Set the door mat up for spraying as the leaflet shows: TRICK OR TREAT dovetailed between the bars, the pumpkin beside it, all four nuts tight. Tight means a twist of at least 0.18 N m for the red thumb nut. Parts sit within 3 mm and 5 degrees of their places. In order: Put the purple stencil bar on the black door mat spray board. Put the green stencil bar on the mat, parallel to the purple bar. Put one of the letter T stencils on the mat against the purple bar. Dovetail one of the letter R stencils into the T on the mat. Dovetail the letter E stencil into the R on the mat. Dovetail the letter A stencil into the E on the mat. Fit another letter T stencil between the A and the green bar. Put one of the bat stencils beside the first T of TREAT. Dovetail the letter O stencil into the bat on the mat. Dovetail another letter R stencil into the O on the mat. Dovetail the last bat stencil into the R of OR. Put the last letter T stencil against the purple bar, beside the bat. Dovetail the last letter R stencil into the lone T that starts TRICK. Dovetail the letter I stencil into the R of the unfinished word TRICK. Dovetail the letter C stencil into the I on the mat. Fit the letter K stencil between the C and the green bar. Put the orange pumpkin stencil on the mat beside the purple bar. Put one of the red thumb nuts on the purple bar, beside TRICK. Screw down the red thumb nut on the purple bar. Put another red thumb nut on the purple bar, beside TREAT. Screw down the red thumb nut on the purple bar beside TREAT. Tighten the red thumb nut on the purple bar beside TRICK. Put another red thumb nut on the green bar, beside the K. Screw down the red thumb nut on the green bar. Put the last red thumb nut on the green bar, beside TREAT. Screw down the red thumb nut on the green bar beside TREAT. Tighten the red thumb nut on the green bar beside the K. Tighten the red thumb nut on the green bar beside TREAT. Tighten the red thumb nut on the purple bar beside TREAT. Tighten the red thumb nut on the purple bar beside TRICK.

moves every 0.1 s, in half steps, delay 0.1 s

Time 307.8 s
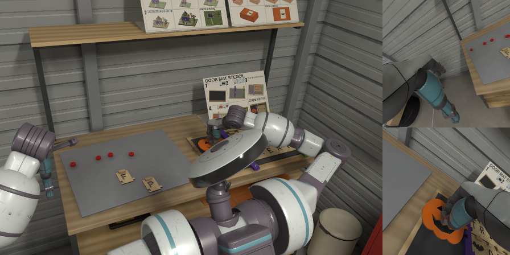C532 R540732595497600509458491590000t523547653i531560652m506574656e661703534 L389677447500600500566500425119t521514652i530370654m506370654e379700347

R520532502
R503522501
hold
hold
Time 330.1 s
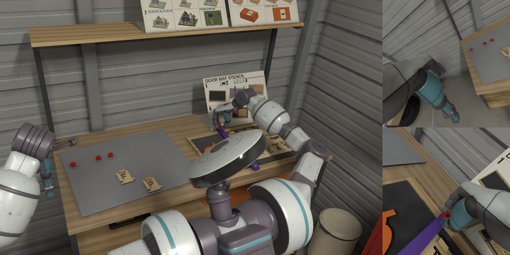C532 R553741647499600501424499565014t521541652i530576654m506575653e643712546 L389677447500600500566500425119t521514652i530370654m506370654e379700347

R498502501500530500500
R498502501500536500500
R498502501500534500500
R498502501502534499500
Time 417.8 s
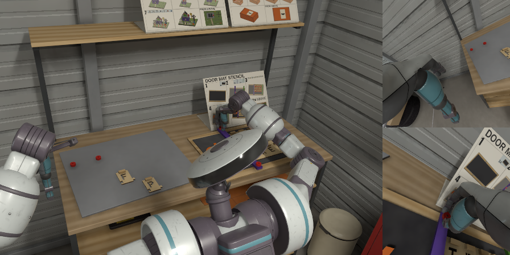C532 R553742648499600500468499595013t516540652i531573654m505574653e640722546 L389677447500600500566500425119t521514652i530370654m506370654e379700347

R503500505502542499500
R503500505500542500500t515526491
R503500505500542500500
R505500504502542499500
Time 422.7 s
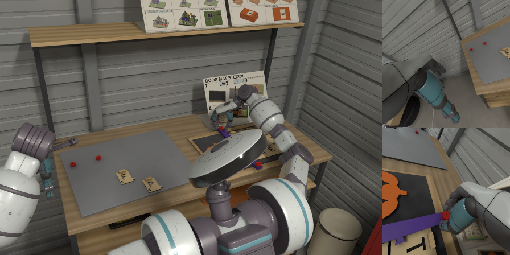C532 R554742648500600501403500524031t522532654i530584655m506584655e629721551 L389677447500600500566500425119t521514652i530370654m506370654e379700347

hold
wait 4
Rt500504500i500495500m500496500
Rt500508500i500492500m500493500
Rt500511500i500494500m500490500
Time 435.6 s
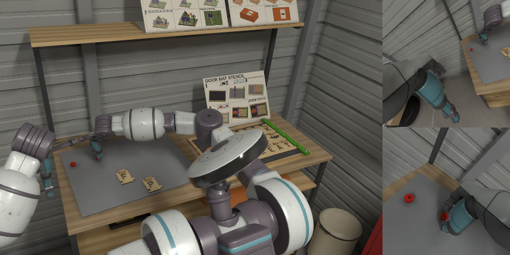C532 R399745574500600500456500590034t521530653i530585654m505585654e526681547 L389677447500600500566500425119t521514652i530370654m506370654e379700347

R500512500
R500512500
R500508500
R500500500
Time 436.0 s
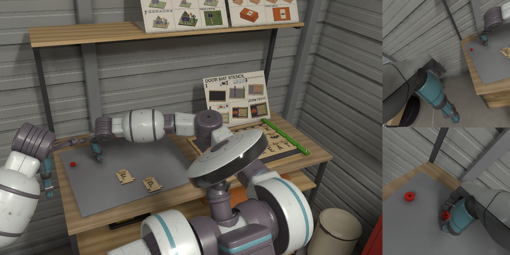C532 R399747574500600500456500590034t521530653i530585654m505585654e526682547 L389677447500600500566500425119t521514652i530370654m506370654e379700347

hold
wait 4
Rt500502500i500499500m500498500
Rt500505500i500495500m500495500
Rt500508500i500492500m500491500
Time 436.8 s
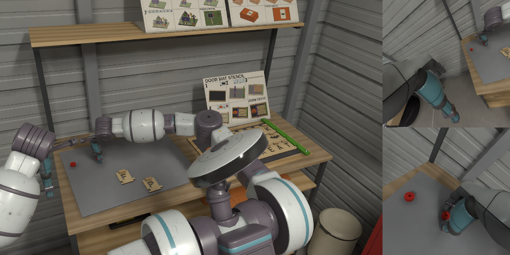C532 R399746574500600500456500590033t521531653i530585654m505585654e526682547 L389677447500600500566500425119t521514652i530370654m506370654e379700347

Rt500510500i500490500m500494500
Rt500503500i500496500m500495500
Rt500499500i500499500m501500500
Rt501508497i500494498m500497499
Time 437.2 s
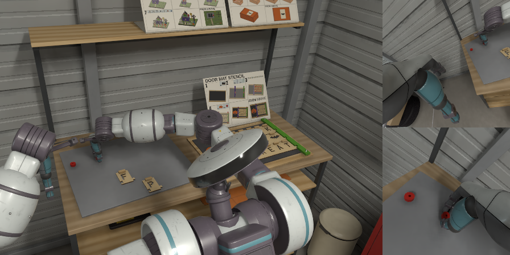C532 R399746574500600500456500590019t521538653i530578655m505577654e526682547 L389677447500600500566500425119t521514652i530370654m506370654e379700347

Rt502519494i500488496m500495498
R500498500t503524492i500484494m500493497
R500484500
R503464501t504521493i499483494m501493497
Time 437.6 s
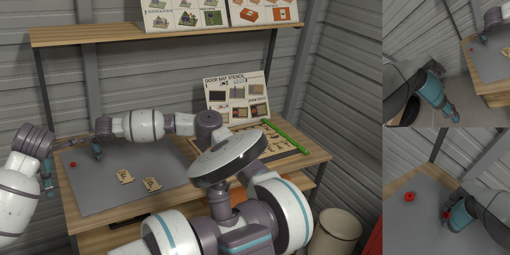C532 R399746574500600500456500590014t521541652i531577654m505575654e526682547 L389677447500600500566500425119t521514652i530370654m506370654e379700347

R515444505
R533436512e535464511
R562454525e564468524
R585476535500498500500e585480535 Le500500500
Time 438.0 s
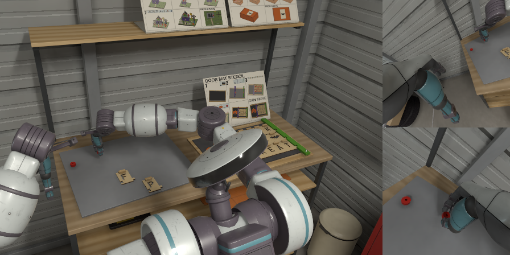C532 R402736575500600500456500590013t520541652i531576654m506574653e530677549 L389677447500600500566500425119t521514652i530370654m506370654e379700347

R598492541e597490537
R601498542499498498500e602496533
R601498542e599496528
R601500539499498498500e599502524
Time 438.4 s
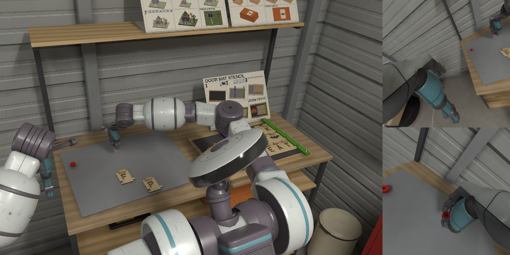C532 R422733583500600501455499589013t520541652i531576654m506574653e550674556 L389677447500600500566500425119t521514652i530370654m506370654e379700347

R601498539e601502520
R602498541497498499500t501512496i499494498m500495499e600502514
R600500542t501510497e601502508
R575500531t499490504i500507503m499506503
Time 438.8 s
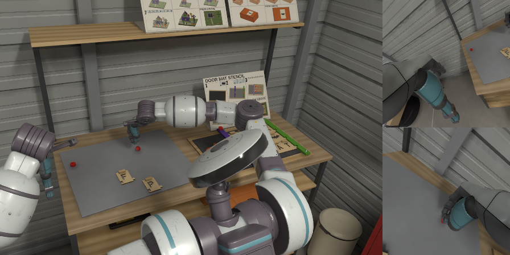C532 R447732592500600501453499588000t523553649i530567651m506567651e577674561 L389677447500600500566500425119t521514652i530370654m506370654e379700347

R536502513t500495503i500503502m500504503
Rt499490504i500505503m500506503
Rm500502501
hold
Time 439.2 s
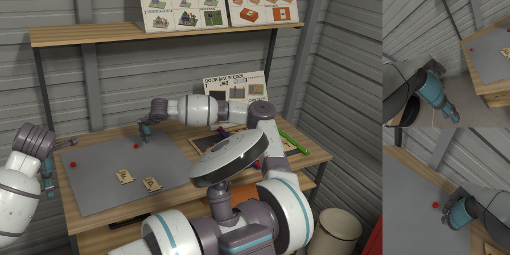C532 R454732595500600500453500588004t522547652i530571654m506572654e582675561 L389677447500600500566500425119t521514652i530370654m506370654e379700347

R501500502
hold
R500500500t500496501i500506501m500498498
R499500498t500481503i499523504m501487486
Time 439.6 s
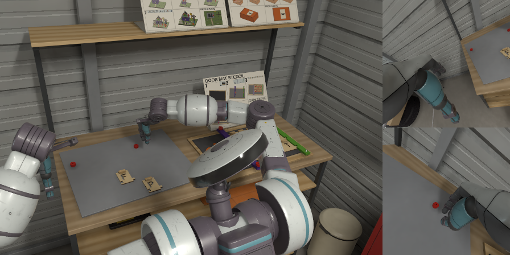C532 R454733595500600500453500588010t521543654i529573655m506573654e582675561 L389677447500600500566500425119t521514652i530370654m506370654e379700347

Rt500465502i495539502m502479464
Rt500452498i494543498m502484452
Rt501462496i494534494m502497457
Rt500476496i496519495m501502474
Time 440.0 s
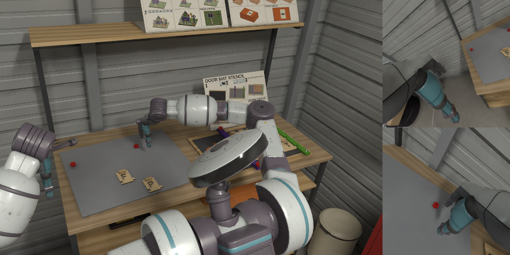C532 R454732595500600500453500588051t521510656i525611658m508552619e582675561 L389677447500600500566500425119t521514652i530370654m506370654e379700347

hold
Rt500497499
Rt500504501i500499500
R495504503502500496500t500507501i500495501
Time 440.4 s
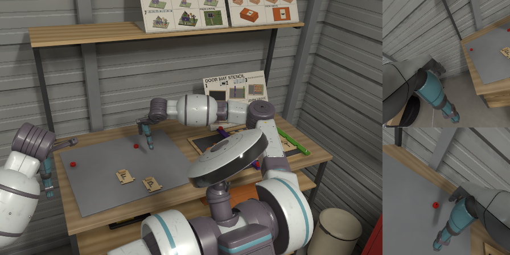C532 R454732595500600500453500588085t521486652i522629653m509554593e582675561 L389677447500600500566500425119t521514652i530370654m506370654e379700347

R490510506505502490500t500510501i500493502
R482516509509502480500t500510500i500493500
R475520513512502474500t500510500i499494499
R472522515516504472500t500510500i500493499
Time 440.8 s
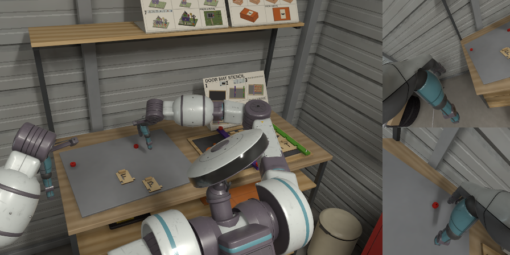C532 R452734596508600503454501589069t521497653i522619656m509554593e575674561 L389677447500600500566500425119t521514652i530370654m506370654e379700347

R473524517517504471500t500511500i500493499e412484483
R474524516516504472500t500510498i500491500
R474522516516504472500t501511492i500490496
R474524516516502469500t502511484i501489490
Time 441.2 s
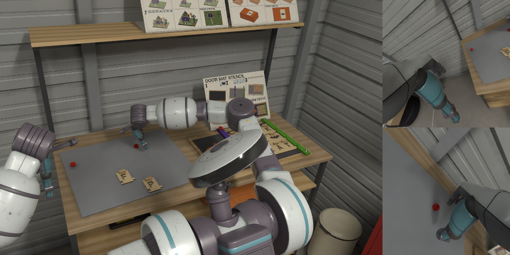C532 R448739600529595513457501590051t521510653i522609655m509554593e557671557 L389677447500600500566500425119t521514652i530370654m506370654e379700347

R473526514516502469500t502510482i502490485
R477522512513502476500t502507488i503491485
R483514510510502482500t501507495i502491491
R493508507t500503498i499501501
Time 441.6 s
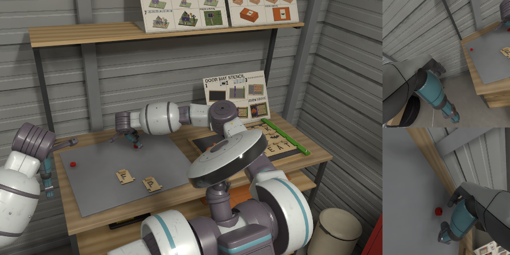C532 R443744604548585521459501591030t524524635i524594639m509554593e540673552 L389677447500600500566500425119t521514652i530370654m506370654e379700347

R498504501505500497500t500507498i500497501m500500498e487492494
Rt500498500i501499498m500500501e495492496
R499498498500500500500t500500501i501498496m500500501
Rt500500501i500500498
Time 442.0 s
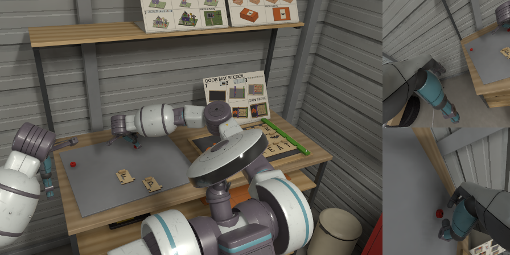C532 R442745605552582524459499591022t524529633i524590637m509554592e536673550 L389677447500600500566500425119t521514652i530370654m506370654e379700347

Ri500497500
Rt501504498i501494498m500500498
Rt500500499i500499500m499500500
R500502500t500501500i500499500m499500500
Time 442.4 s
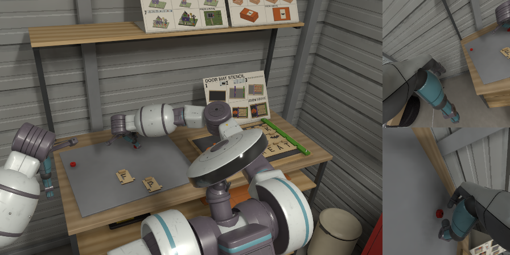C532 R442745605552582523459500591020t524529633i525587635m509554593e536673551 L389677447500600500566500425119t521514652i530370654m506370654e379700347

R501506502503498498500t500499501i500501501m500500501
R501510502505498497500
R500512500505498497500
R503512501504498495500
